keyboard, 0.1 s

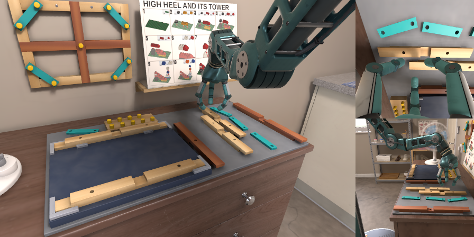R 136 311 763, -1 100 -1, -6 -1 -100, 51, tips 0 -34 152, 29 17 152, -29 17 153. Base. Camera 386, 1 44 90, 100 -3 0

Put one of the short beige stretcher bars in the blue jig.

> d5 f5 w11
